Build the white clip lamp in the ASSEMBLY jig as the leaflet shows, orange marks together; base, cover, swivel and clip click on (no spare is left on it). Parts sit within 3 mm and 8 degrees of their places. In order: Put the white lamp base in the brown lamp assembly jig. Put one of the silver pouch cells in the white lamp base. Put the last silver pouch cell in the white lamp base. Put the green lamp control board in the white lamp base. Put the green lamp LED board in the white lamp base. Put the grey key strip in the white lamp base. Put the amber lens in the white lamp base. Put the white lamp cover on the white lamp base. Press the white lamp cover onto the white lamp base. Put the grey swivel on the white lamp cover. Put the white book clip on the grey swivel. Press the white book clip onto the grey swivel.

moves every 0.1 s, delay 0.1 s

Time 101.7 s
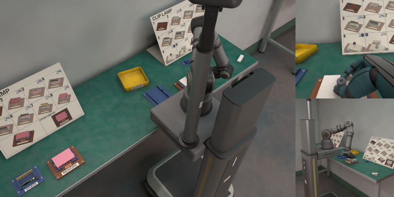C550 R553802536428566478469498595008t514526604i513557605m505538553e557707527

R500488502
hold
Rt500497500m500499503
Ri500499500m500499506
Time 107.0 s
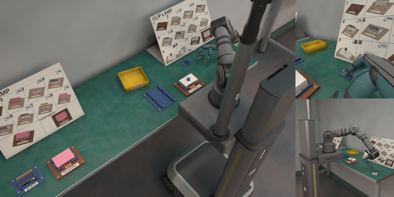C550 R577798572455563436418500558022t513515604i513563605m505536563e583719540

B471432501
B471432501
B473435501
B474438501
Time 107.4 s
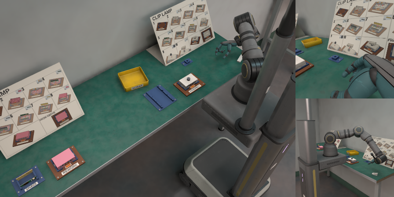C550 R606798580455563436418500558022t513515604i513563605m505536563e612719548

B476443500
B478448500
B481455501
B485463501
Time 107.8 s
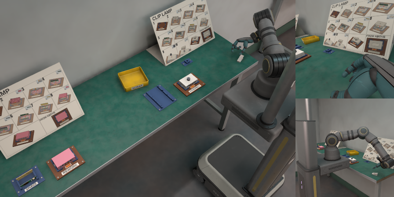C550 R629798587455563436418500557022t513515604i513563605m505536563e637719555

B488472500
B492481500
B496490500
hold
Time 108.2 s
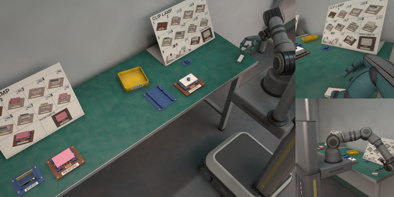C550 R640798590455563436418500557022t513515604i513563605m505536563e650719559

hold
hold
hold
R498511500
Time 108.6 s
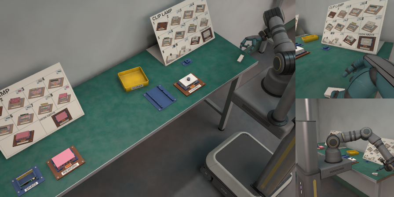C550 R640798590455563436418500557022t513515604i513563605m505536563e650719559

R495521500
R494526499
R494523497
R495518495
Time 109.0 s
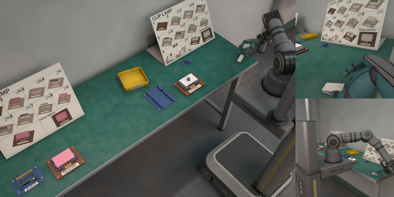C550 R639805590455562436418500557022t513515604i513563605m505536563e650723560

R495514494
R497509495
R498504498
hold
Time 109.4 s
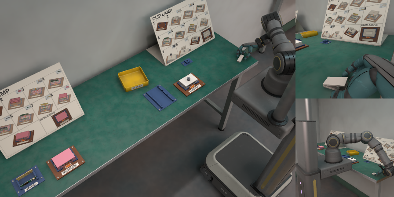C550 R637810588455563436418500557022t513515604i513563605m505536563e650726560

hold
R500499500
Rt500502500i500498500
Rt500505500i500496500
hold
R500499501t500504500i500496500
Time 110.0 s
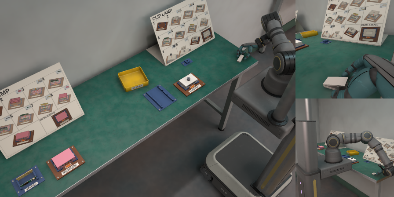C550 R637810588455563436418500557018t513518604i513560605m505536562e650726560

Rt500503500i500496500
Rt500503500i500496500
Rt499503500i500496500
Rt499503500i500496500
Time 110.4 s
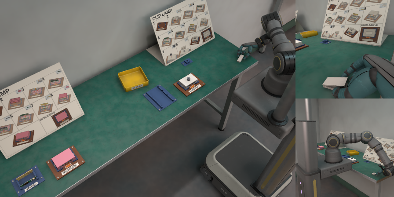C550 R637810588455563436418500557012t513522604i513556605m505536562e650726560

Rt499503500i500496500
Rt500504500i500496500
Rt500502499i500498499
Rt501505498i501494498m500500498
Rt501509497i502490496m500500497
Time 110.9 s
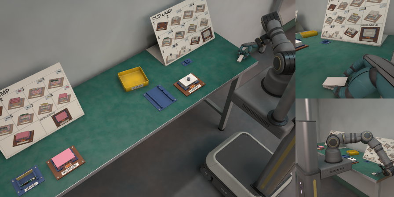C550 R637810588455563436418500557009t513524604i513554605m505536562e650726560

Ri502491497
Rt501510498m500500497
Rm500500497
hold
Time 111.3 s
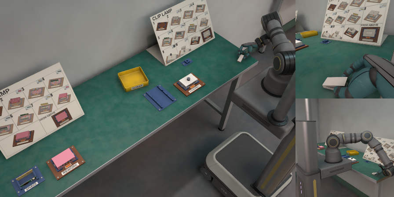C550 R637810588455563436418500557008t513524604i514552605m506537559e650726560

Rm500500497
hold
hold
R500490500m500500498
R498479498
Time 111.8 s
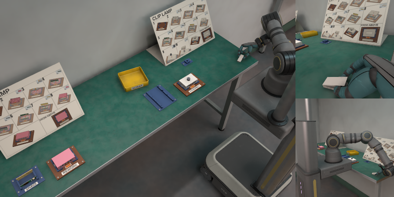C550 R637810588455563436418500557007t513525604i514552605m506537556e650726560

R488471492500501500500
R474471485500502500500m500501498
R459478477500504500500
R449486471500505500500
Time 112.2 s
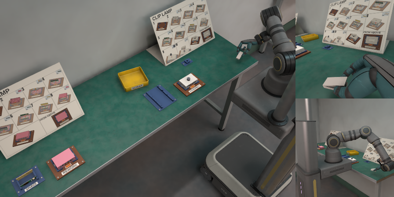C550 R633801586454563437419500558007t513525604i514552605m506537554e646717558

R445492468500505500500
R444494467500505500500
R444494467499506500500
R443494467499506500500
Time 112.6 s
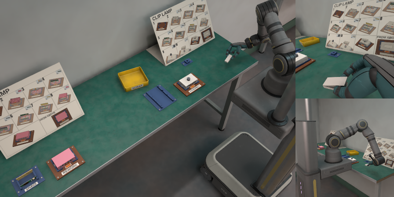C550 R612797573450563441423500564008t513525604i514552605m506538553e636705552

R443493467500506500500
R443493467500505500500
R444494467500505500500
R444494467500506501500e480486476
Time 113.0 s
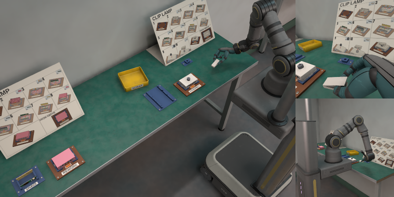C550 R591795561446563444428500570008t513525604i514552605m506538553e628696543

R444494467500506501500e480487475
R444494467500506500500e480489474
R444494467500506500500
R446495468500506500500
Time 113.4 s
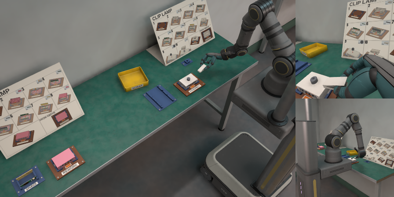C550 R574793550442563448433500574008t513525604i514552605m506538553e621691534

R455502473500505500500
R467509481500504500500
R483510490
R493506497t502509497i500492498
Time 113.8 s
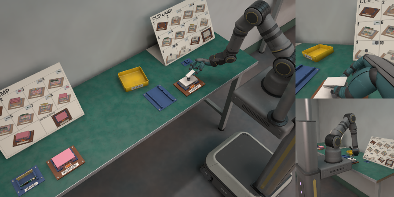C550 R556794539439563452438500578008t513525604i514552605m506538553e615691528

R499501500500500501500
hold
hold
R502504500500500504500
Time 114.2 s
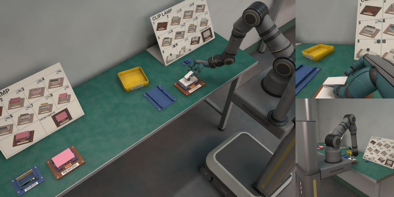C550 R555795539439563452438500579007t514526604i513553605m506538553e614692528

R503507500499499507500
R503509500t500508498i501490497
R502507501
R501505501500500501500
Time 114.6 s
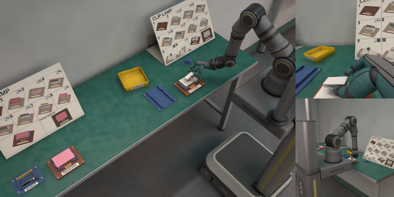C550 R556798539436559451437497578007t514525604i513553605m506538553e612696531

hold
R500501500
hold
hold
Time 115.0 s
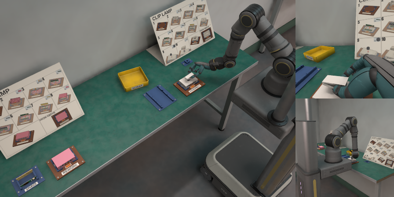C550 R556798539435558451438496578008t514525604i513553605m506538553e612698532

Rt500504499i501495499
R500501500t501500500i500499500
Rt500499500i500501500
Rt500498500i500502500
R500499500t499498500i500502500
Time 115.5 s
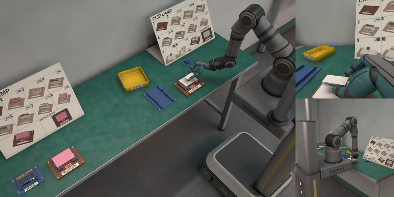C550 R556798539435558451438496578009t515524604i513554605m506538553e612698532

R499497500i500502500
R496490497i500502500
R494485492t499499500i500502500m500499504
R500488487t499498500i500502500m500500505
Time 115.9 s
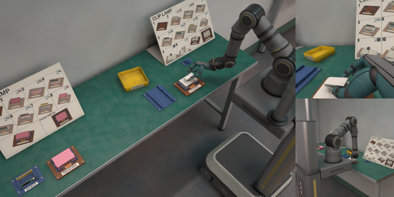C550 R555798538435558451438496578012t514522604i513556605m506538553e612697531

R507495484m500500505
R509500489m500500505
Rm500500502
Rm500500502
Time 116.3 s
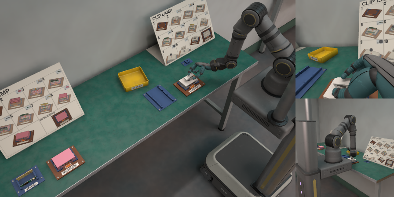C550 R556795534435558451438496578014t513521604i513558605m506537558e613694529

Rm500500502
hold
hold
Rm499500501
Rm499500501
R501500500m500500501
Rm500500501
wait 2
R500502501
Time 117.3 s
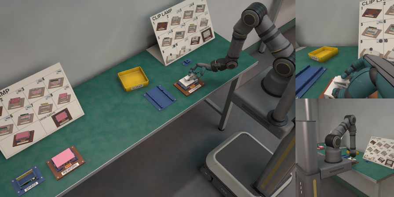C550 R557795533435558451438496578015t513520604i513558605m505537562e613694529

R500504501e495504499
R501506500
R501506500
R501508500
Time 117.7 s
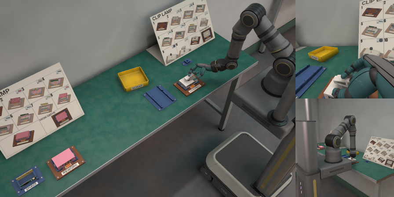C550 R557796533435558451437496578015t513520604i514559605m505537562e612695529

R501509500
R501509500
Ri497501500
hold
